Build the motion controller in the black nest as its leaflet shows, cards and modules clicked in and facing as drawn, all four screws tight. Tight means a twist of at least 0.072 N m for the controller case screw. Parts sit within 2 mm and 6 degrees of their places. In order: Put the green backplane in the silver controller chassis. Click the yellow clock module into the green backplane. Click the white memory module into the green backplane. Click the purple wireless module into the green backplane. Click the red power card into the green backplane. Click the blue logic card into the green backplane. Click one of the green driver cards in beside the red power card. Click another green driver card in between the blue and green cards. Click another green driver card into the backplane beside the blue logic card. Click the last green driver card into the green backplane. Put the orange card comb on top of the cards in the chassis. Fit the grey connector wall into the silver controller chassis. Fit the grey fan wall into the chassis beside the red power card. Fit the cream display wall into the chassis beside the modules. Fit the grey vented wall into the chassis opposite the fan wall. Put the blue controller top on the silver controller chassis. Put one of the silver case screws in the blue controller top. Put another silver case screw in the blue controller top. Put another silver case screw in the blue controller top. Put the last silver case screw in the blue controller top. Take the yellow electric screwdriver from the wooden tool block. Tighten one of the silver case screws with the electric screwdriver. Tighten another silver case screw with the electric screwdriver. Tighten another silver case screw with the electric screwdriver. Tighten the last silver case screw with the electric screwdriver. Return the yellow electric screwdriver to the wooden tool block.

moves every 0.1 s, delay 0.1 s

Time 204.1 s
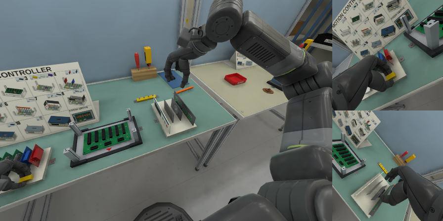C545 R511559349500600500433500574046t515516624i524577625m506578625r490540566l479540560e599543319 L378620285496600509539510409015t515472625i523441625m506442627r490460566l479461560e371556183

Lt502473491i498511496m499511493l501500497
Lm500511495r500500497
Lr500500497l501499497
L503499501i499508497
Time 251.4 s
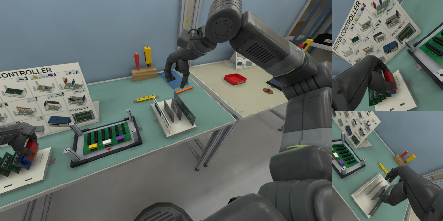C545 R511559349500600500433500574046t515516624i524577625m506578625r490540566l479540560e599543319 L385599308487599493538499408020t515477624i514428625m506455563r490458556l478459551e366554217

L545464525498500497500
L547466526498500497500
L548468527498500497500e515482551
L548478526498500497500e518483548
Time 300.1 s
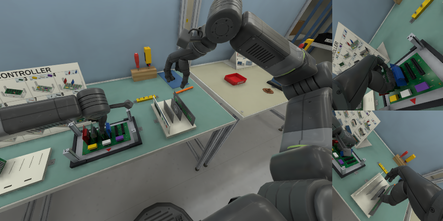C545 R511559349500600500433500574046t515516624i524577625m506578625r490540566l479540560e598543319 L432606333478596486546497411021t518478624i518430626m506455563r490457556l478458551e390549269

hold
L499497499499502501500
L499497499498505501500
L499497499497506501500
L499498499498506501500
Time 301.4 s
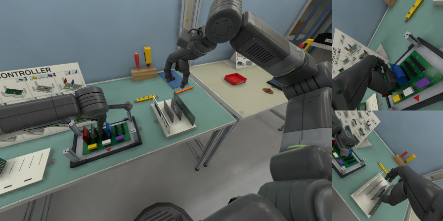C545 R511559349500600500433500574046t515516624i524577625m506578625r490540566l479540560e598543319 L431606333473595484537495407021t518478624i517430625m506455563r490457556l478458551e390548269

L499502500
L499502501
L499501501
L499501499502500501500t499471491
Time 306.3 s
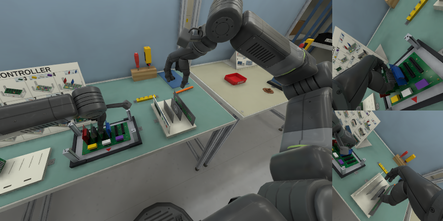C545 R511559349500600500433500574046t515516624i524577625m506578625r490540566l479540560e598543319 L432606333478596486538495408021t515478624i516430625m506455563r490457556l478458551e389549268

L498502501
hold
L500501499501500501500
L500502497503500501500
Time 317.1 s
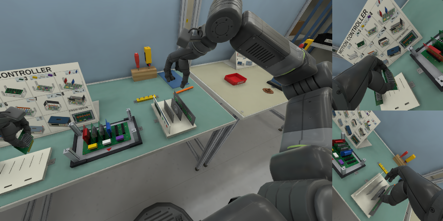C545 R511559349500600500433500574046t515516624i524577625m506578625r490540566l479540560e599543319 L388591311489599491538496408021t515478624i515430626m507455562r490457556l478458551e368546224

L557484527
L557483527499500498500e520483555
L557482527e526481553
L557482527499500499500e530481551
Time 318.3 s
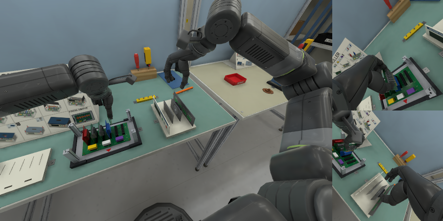C545 R511560349500600500433500574046t515516624i524577625m506578625r490540566l479540560e598543319 L445594339494599487538491408021t515478624i515430626m507455562r490457556l478458551e395544273

L500530499
L500517498
L500507498
hold
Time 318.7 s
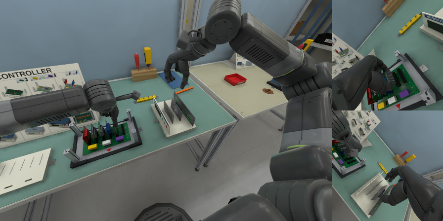C545 R511560349500600500433500574046t515516624i524577625m506578625r490540566l479540560e599543319 L446606339494599488538491408021t515478624i515430626m507455562r490457556l478458551e395549273

hold
hold
hold
L498499498
L497499498
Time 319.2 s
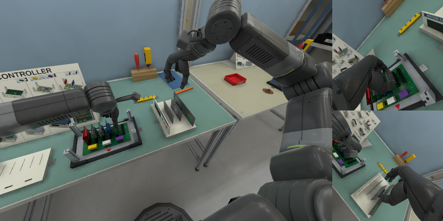C545 R511560349500600500433500574046t515516624i524577625m506578625r490540566l479540560e598543319 L445606339494599488538491408021t515478624i515430626m507455562r490457556l478458551e395549273

hold
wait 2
L500500498
L500501498
L500501498
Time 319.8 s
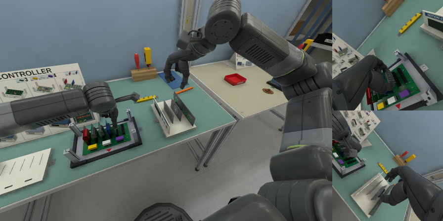C545 R511560349500600500433500574046t515516624i524577625m506578625r490540566l479540560e598543319 L445607339494599488538491408021t515478624i515430626m507455562r490457556l478458551e394549273

L500501499
L500501499
L499502500
L499501501
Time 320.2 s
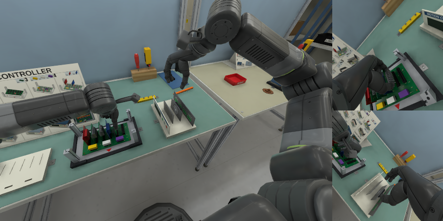C545 R511560349500600500433500574046t515516624i524577625m506578625r490540566l479540560e598543319 L445607339494599488538491408021t515478624i515430626m507455562r490457556l478458551e394550273

L498501501
L499500499502500501500e501497501
L500501497504500501500
L501501496505500502500
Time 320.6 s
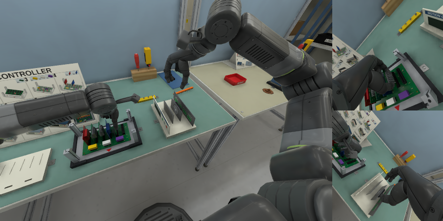C545 R511559349500600500433500574046t515516624i524577625m506578625r490540566l479540560e598543319 L445608339493599489538493408021t515479624i515430626m507455562r490457556l478458551e394549273

L501501496504500502500
hold
L500499498501500500500
hold
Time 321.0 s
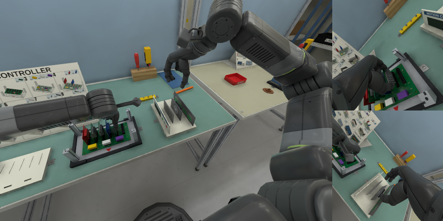C545 R511559349500600500433500574046t515516624i524577625m506578625r490540566l479540560e598543319 L445608338491599494538498408021t515479624i515430626m507455562r490457556l478458551e394549273

hold
L499502499
L499504499
L499506498
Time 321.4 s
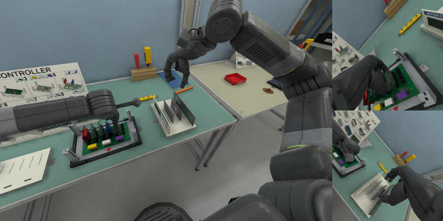C545 R511559349500600500433500574046t515516624i524577625m506578625r490540566l479540560e598543319 L445609338492599494538498408021t515479624i515430625m507455562r490457556l478458551e394550273

L498507498
L498509498
L497510497
L498510497
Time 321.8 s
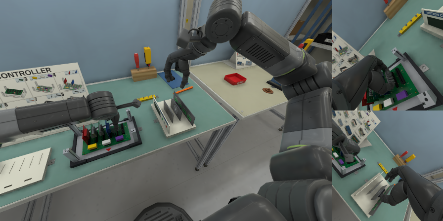C545 R511559349500600500433500574046t515516624i524577625m506578625r490540566l479540560e598543319 L445610339492600495538499408021t515479624i515431625m507455562r490457556l478458551e393550273

L498509497
L499506498
L499504498
L499501498
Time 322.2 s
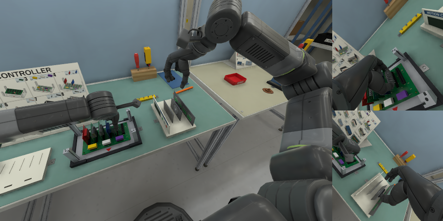C545 R511559349500600500433500574046t515516624i524577625m506578625r490540566l479540560e598543319 L445610339492600495538498408021t515479624i515431625m507455562r490457556l478458551e394550273

L500499498
L500499498
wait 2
Lt501485497i502516496
Lt500501500i500501500
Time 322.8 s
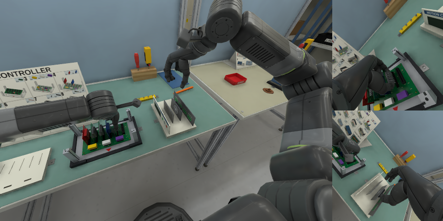C545 R511559349500600500433500574046t515516624i524577625m506578625r490540566l479540560e598543319 L445609338492599494538498408021t515479624i515430625m507455562r490457556l478458551e394550272

Li500499500
Lt500501500i500499500
Lt500502500i500499500
Lt500503500i500498500
Lt500505500i500494500m500501504r500502504l500501503
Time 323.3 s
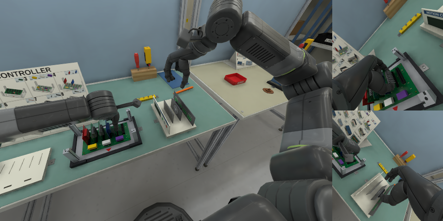C545 R511559349500600500433500574046t515516624i524577625m506578625r490540566l479540560e598543319 L445609338492599494538498408026t515482624i514427626m507455562r490457556l478458551e394550272

Lt500503500i501494500m500502507r500501504
Lt500501500i501497500m500501508r500502507l501502506
Lm500500506l500501503
L499494499m500500505r500500503l500500503
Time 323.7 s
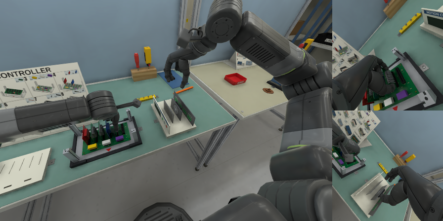C545 R511559349500600500433500574046t515516624i524577625m506578625r490540566l479540560e598543319 L445610338492599494538498408031t515485624i515422626m507456571r490459563l478460556e394550272

L499486499r500500502l500500502
L498475498r500500502e500484498
L496467497
L490465494t500501500i500499500r500500502l501500501
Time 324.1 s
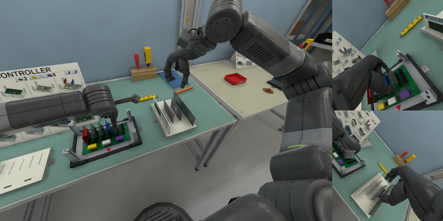C545 R511559349500600500433500574046t515516624i524577625m506578625r490540566l479540560e598543319 L445601338492599494538498408030t515485624i515422626m507457574r490459565l478460558e393545271

L480469489
L468479483500500501500
L455490478l500501501
L447499474e466503456
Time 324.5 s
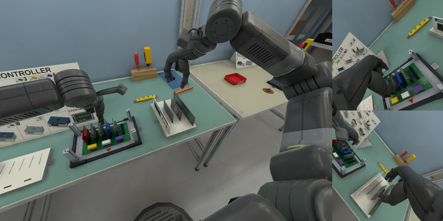C545 R511559349500600500433500574046t515516624i524577625m506578625r490540566l479540560e598543319 L432592332491599494538498408031t515486624i515421626m507457574r490459566l479460559e384542261

L443505472500500501500e467505451
L443507472e471508449
L443507472e475510447
L443506472500500501500e479509445
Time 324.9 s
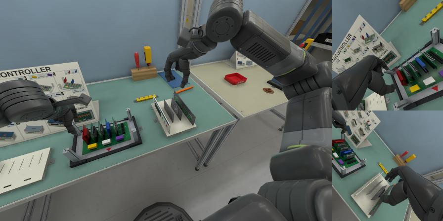C545 R511559349500600500433500574046t515516624i524577625m506578625r490540566l479540560e599543319 L409595321490599495538499408031t515486624i515421626m507457574r490459566l479461560e372545240

L443508471e483509444
L443508471500500501500
L443507471
L444507472500500501500
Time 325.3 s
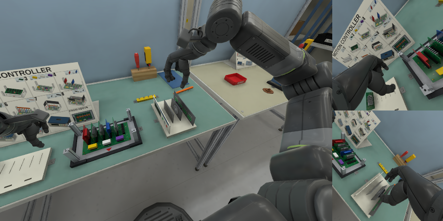C545 R511559349500600500433500574046t515516624i524577625m506578625r490540566l479540560e599543319 L385598310489599494538499408031t515486624i515421626m507457574r490459566l479461560e366549217

L444507472
L443508472500500501500
L443507472500500502500
L447508474
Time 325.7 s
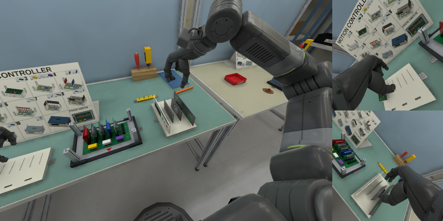C545 R511559349500600500433500574046t515516624i524577625m506578625r490540566l479540560e599543319 L361602298487599494538500407031t515486624i515421626m507457574r490459566l479461560e367553200

L451508476
L463510482
L478512489500499501500
L491510495
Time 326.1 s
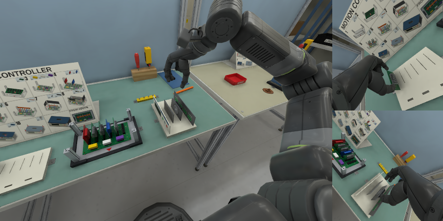C545 R511559349500600500433500574046t515516624i524577625m506578625r490540566l479540560e599543319 L345606291487599494538500408031t515486624i515421626m507457574r490459566l479461560e368554193

hold
L500500500
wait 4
L502498501
L503498501
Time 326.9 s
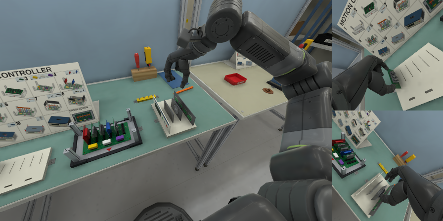C545 R511559349500600500433500574046t515516624i524577625m506578625r490540566l479540560e599543319 L344608290486599494539500408031t515486624i515421626m507457574r490459566l479461560e368555193

hold
hold
hold
L500506500
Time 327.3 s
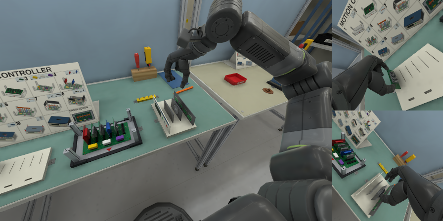C545 R511559349500600500433500574046t515516624i524577625m506578625r490540566l479540560e599543319 L345608291486599494539500408031t515486624i515421626m507457574r490459566l479461560e368555193

L500513500500501500500
L500515500
L500512500
L501507500
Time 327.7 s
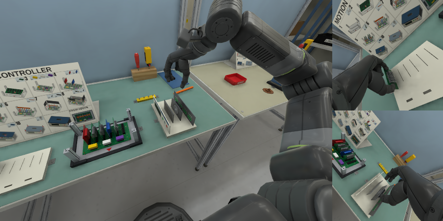C545 R511559349500600500433500574046t515516624i524577625m506578625r490540566l479540560e599543319 L344613291486599494538500407031t515486624i515421626m507457574r490459566l479461560e368555193

hold
hold
Lt500497500i500503500
Lt500495500i500505500
Lt500495500i500505500
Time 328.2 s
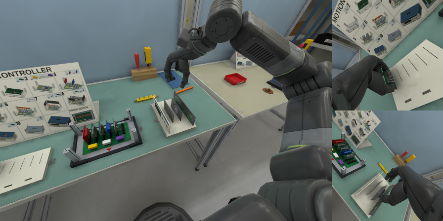C545 R511559349500600500433500574046t515516624i524577625m506578625r490540566l479540560e599543319 L345614291486599494538500407028t515483624i515424626m507457574r490459566l479461560e368555193

Lt500496500i500506500
Lt500496500i500506500
Lt500496500i500501500
Li500506499
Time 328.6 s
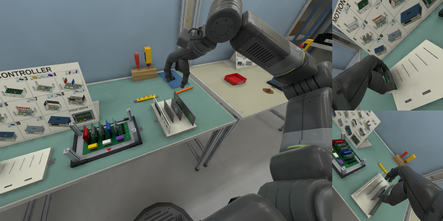C545 R511559349500600500433500574046t515516624i524577625m506578625r490540566l479540560e599543319 L345614291486599494538500407023t515480625i515427626m507457574r490459566l479461560e368555193

Lt501486497i502517496m500500498r500500497l500499498
Lt502476494i504527492m500500497l501500497
Lt502472491i504529490m500500497r500500497l501500497
L501498500t502471491i504530490m500500497r500500497l501499497
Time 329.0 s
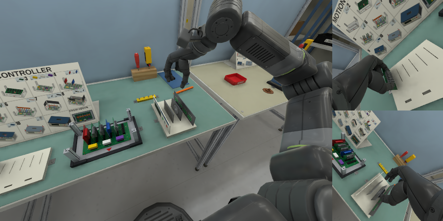C545 R511559349500600500433500574046t515516624i524577625m506578625r490540566l479540560e599543319 L345614291486599494538500408020t515478624i516429626m507457571r490460563l479461557e368555193

L501494500m500500497r500500497l501500498
L501489500m500500497r500500497l500500498
L501486500i502530489m500500497r500500497l500500498
L501486500
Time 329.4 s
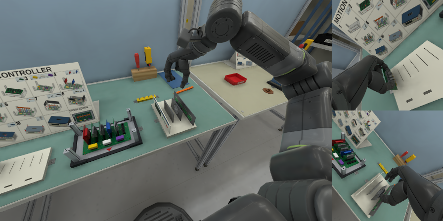C545 R511559349500600500433500574046t515516624i524577625m506578625r490540566l479540560e599543319 L345611291486599494538500408020t515478624i516429626m507457567r490460560l479460554e368555193

L501491499t503472491m500500497r500499497l500499498
hold
hold
Lm500499498r499499499l500499499
